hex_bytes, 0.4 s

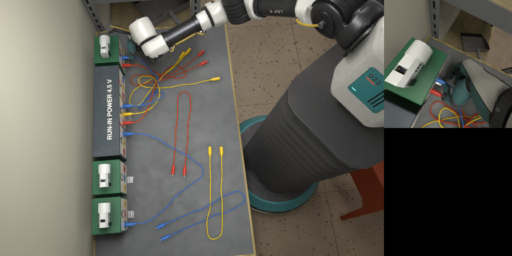R -239 1040 602, -28 89 -36, -12 34 93, 9, tips 17 30 106, 18 64 107, 6 44 71, -10 41 61, -22 40 55. Base. Camera 1094, 0 96 29, 100 0 0

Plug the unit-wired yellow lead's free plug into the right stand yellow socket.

6F170971895567D5CDEA780080080080080080080080080E8017FE8218087F1823800800800
